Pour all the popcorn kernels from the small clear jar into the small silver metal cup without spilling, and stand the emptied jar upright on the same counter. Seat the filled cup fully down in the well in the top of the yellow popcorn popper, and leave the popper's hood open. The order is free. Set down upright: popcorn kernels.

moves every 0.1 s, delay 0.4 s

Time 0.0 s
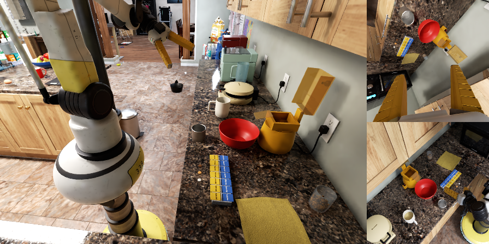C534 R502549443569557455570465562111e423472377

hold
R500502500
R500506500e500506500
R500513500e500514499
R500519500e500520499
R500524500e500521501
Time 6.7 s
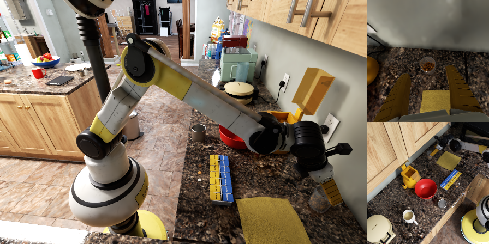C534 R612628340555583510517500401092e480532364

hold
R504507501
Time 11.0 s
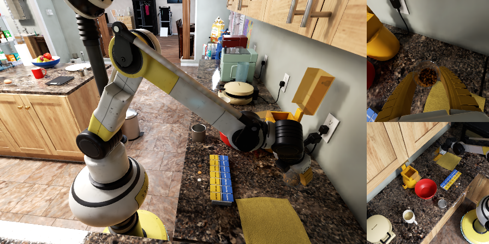C534 R597626355549583527550499413055e471526367

R456490529498480500500
R460492528495481500500
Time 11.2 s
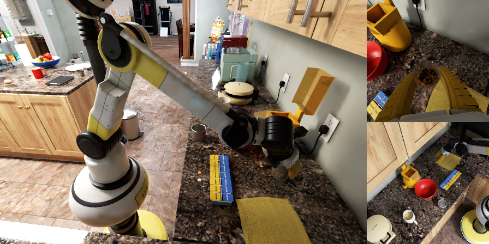C534 R587624360544583534561500421055e465523368

R465494526492483499500
R469496524489484498500
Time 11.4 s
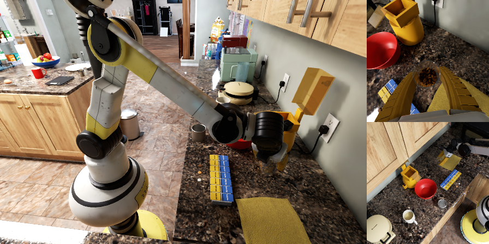C534 R578621365539583540572500430055e460520370

R470497525487485497500
R472497525486486497500
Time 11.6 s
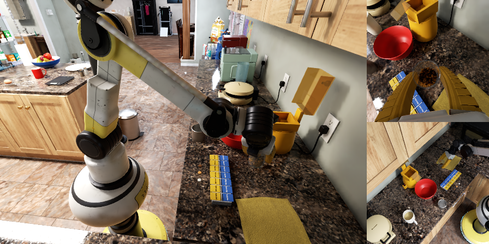C534 R568619372533583544581498441055e454518372

R474498525486486498500
R474499526486486498500
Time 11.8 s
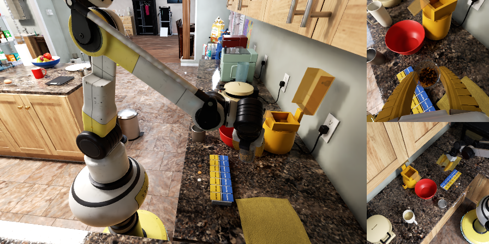C534 R561618377529586543588495452055e448516375

R476500528486487498500
R477500529486487498500
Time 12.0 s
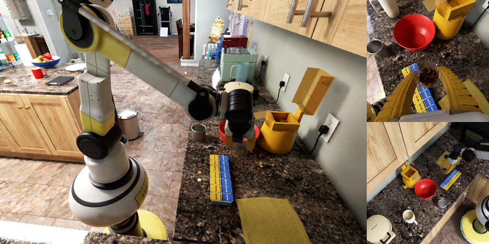C534 R555617382526589538592489462055e442514378

R479502530486487498500
R481504531486487498500
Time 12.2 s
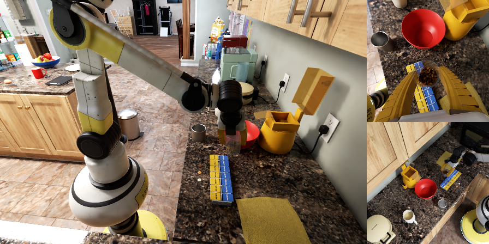C534 R549617388524592531595484473055e435513380

R483505533486487498500
R484506535486488498500
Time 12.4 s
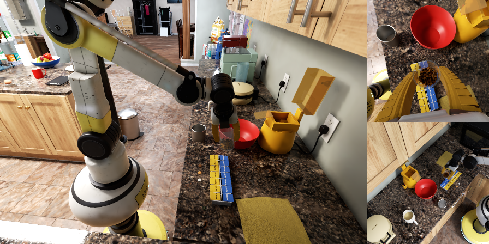C534 R544617393523594523597480484055e430512381

R486508537486491498500
R489510538487493498500
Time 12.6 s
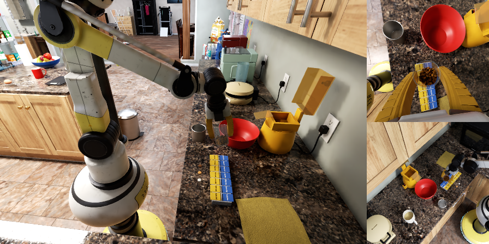C534 R540617400523596515597478496055e425512382

R492509533491495498500
R496507525
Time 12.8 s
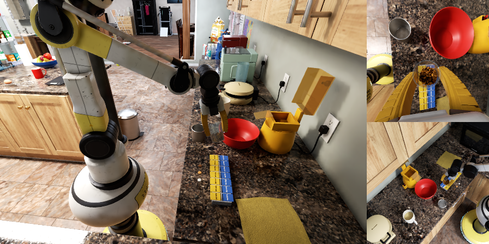C534 R536618406523597506597476507055e424512381

R498504512
hold
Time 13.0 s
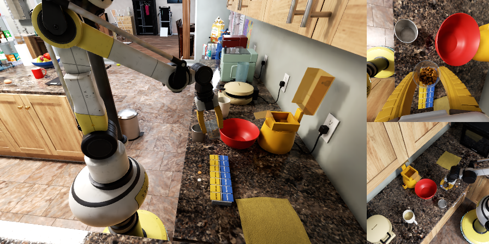C534 R534620414525597498596476516055e425512382

R500500501500500500500
hold
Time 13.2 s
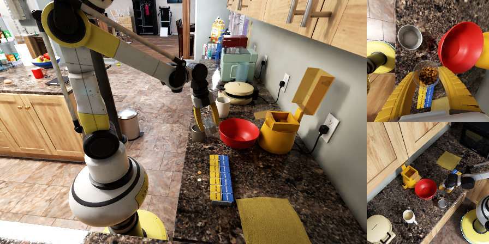C534 R532622422527596491594476522055e428512383

hold
hold
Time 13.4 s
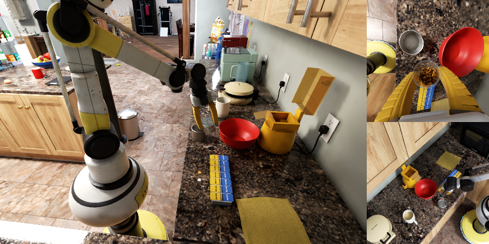C534 R531623425527596491594476523055e429512384

hold
hold
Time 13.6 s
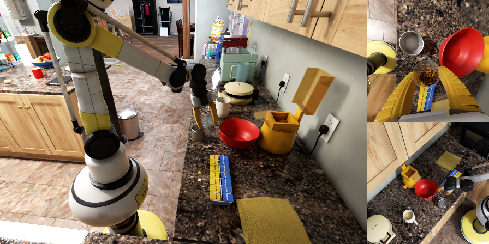C534 R531623425527596491594476523055e429512384

R499502500497501499500
R499506501493501497500
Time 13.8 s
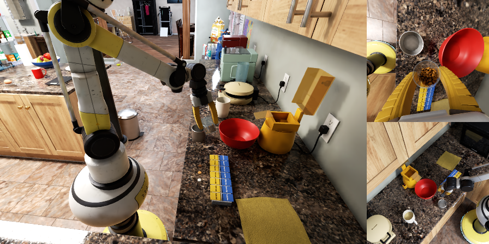C534 R532623425527596491594476523055e429512384

R499510504489500494500
R498513506486500493500
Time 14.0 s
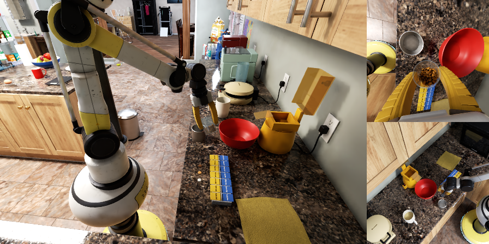C534 R532623425527596491594476523055e429512384

R497514506484500492500
R497513506483500491500
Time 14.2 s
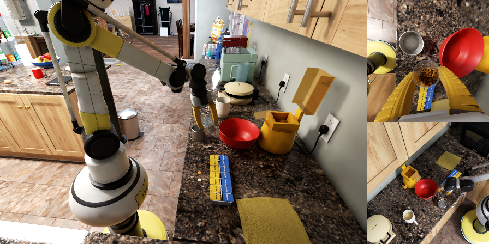C534 R531623425527596489594476522055e430512385

R497510507482500491500
R497507507482500491500
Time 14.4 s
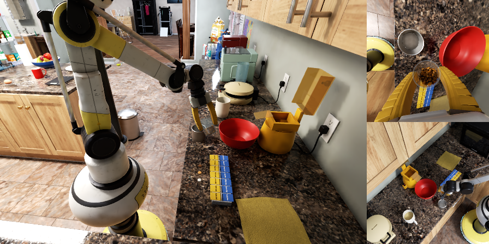C534 R531626425531593482593474524055e432513386

R497504506482500491500
R497502505483500491500
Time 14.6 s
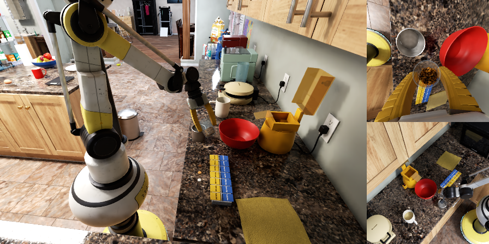C534 R531629427536589472592471527055e436513390

R497499505482501491500
R497498506482501491500
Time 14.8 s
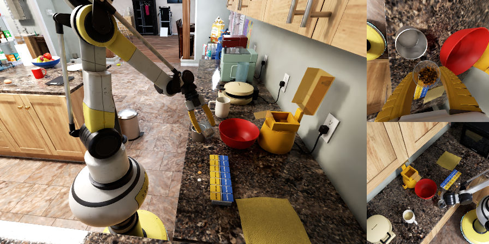C534 R530631428542582461590469531055e440515396

R497497507483500491500
R497497505485500492500
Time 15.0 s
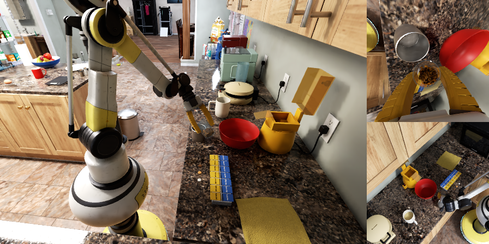C534 R529632429547573451587467536055e444517403

R497497504486501493500
R498497504488501494500
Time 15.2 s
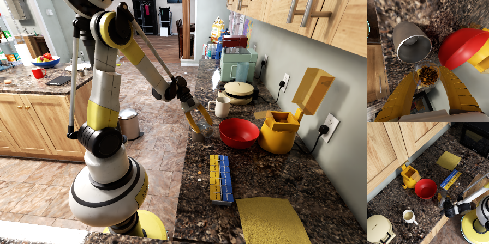C534 R529632430552563443585466540055e448520410

R498497504489500495500
R498497504490500495500
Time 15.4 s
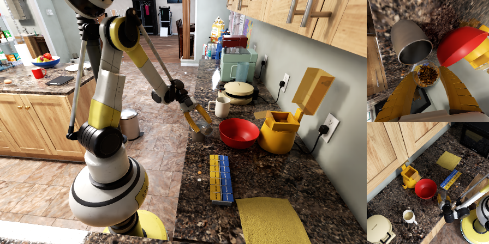C534 R528631432556552436583466544055e450523417

R498498504490500495500
R499498504490501494500
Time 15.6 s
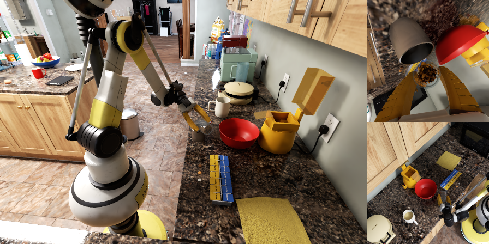C534 R528631432558542431581466547055e453527423

R498497503490501494500
R498498504490500495500
